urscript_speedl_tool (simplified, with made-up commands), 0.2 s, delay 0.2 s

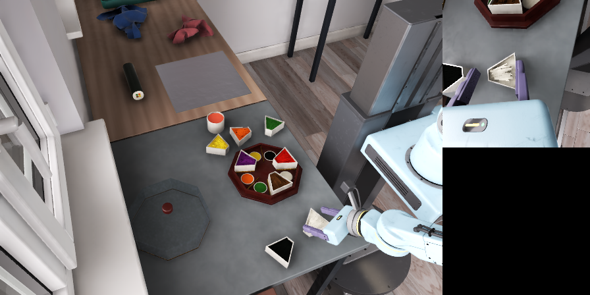R 280 810 465, -57 57 59, 72 0 69, 67. Base. Camera 865, 0 76 65, 100 -1 0

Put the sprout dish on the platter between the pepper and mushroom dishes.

speedl(in_tool([-0.025, -0.009, 0.014, 0.00, 0.00, 0.00]), a=5)
rq_move(18)
set_base([0.000, 0.000, 0.00])
